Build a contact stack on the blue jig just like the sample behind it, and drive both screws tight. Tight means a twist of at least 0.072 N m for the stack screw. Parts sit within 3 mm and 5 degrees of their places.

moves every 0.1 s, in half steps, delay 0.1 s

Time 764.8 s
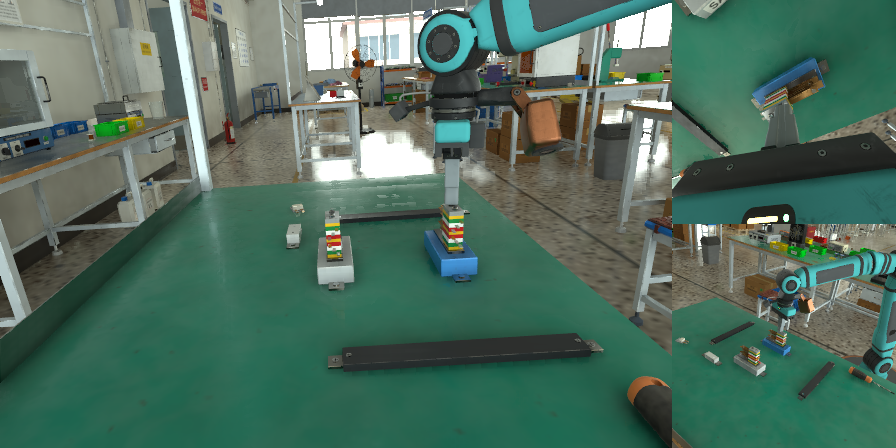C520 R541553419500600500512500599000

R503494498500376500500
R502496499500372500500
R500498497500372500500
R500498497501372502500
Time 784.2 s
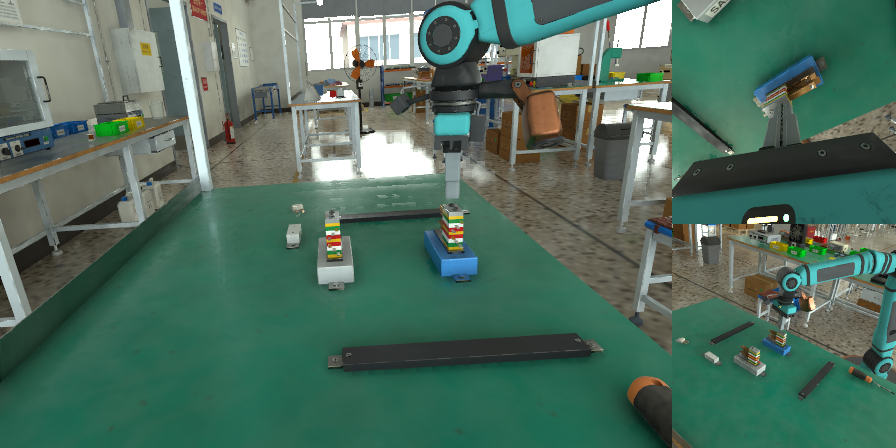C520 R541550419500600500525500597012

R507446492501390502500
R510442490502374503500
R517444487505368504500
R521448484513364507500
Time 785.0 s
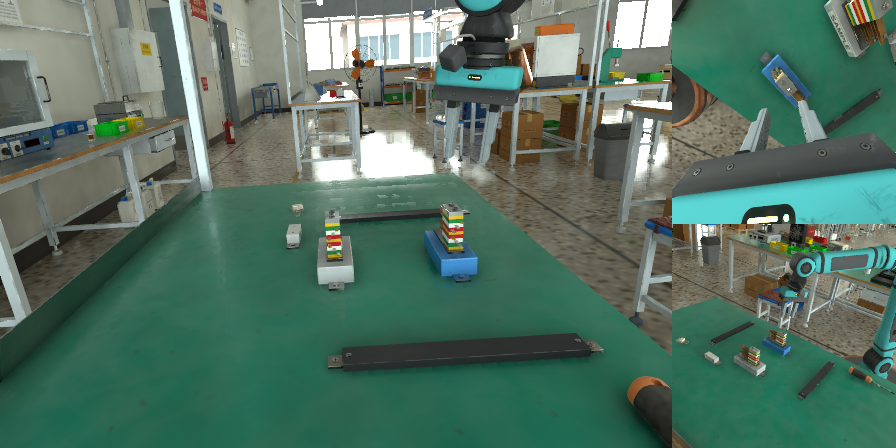C520 R546534416488599509408486537040

R535474476554372514500
R536478475561376511500
R538480474567382509500
R535482473565396506500
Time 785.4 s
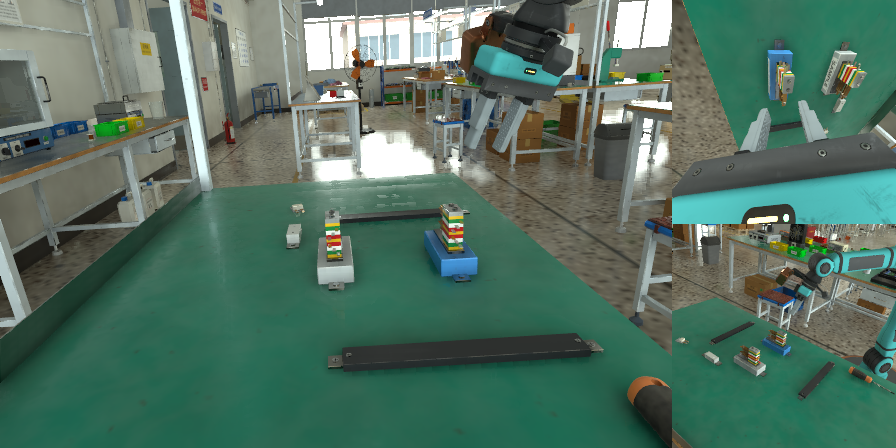C520 R552530412466591525415482451040

R530484477560414502500
R521488484543444500500
R511492491524472502500
R503496498508490501500
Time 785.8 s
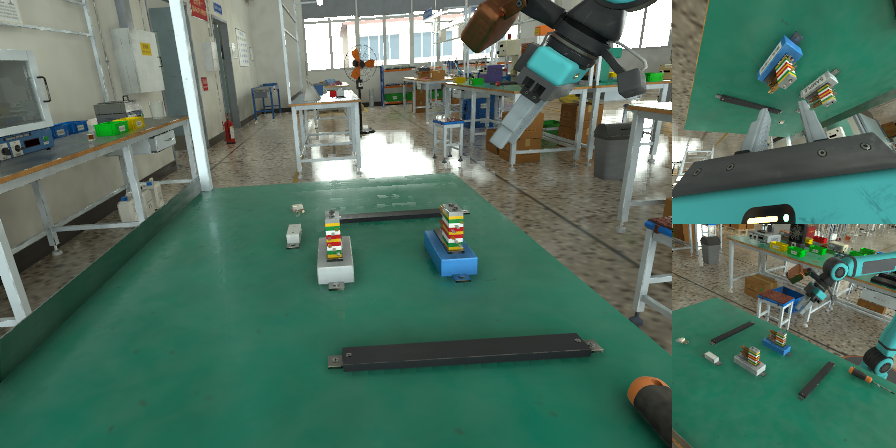C520 R556528409454583533440499420040

hold
hold
hold
hold
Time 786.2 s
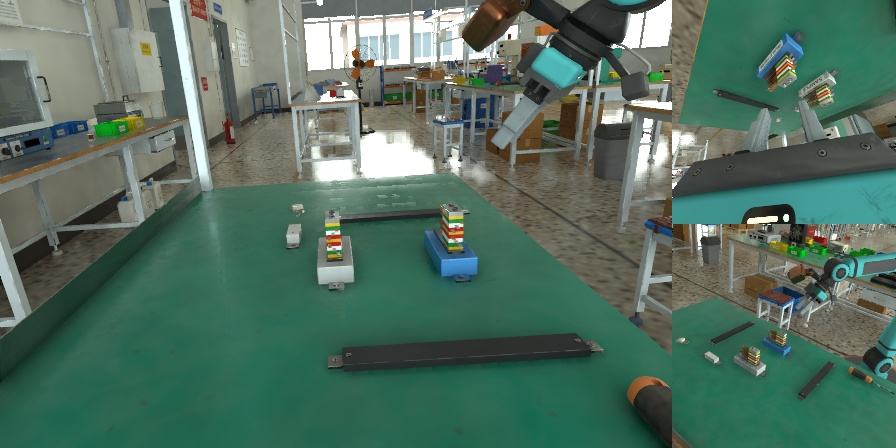C520 R556528409453582533442500418040

hold
hold
hold
hold
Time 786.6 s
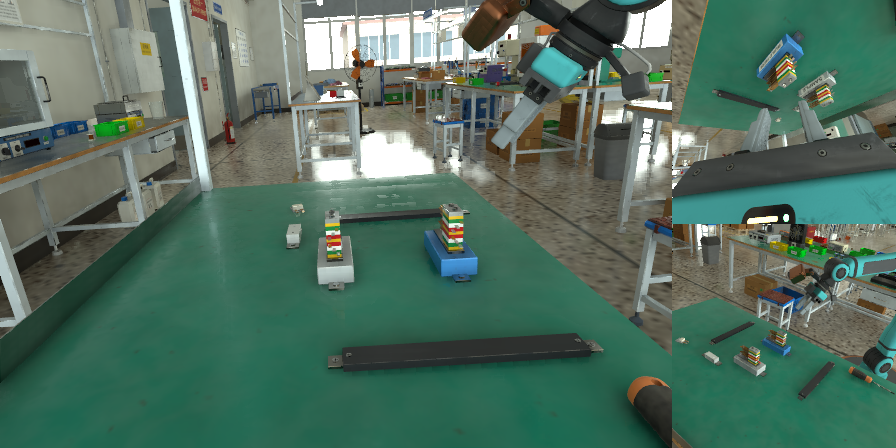C520 R556528409453582533442500418040

hold
hold
hold
hold
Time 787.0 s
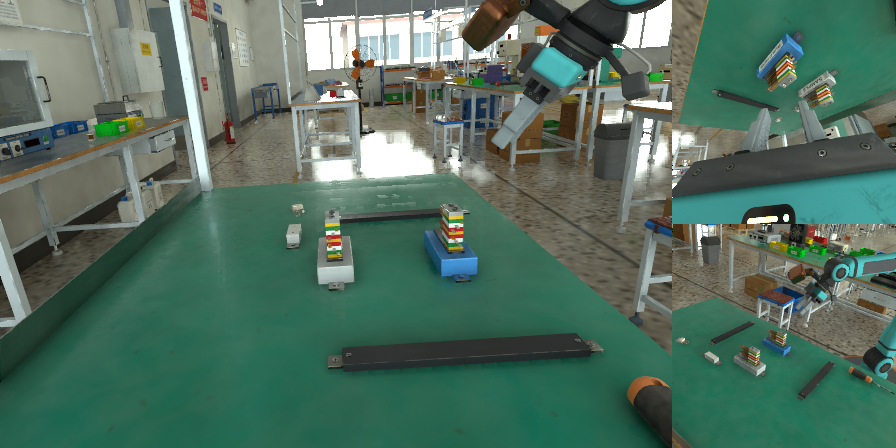C520 R556528409453582533442500418040

done
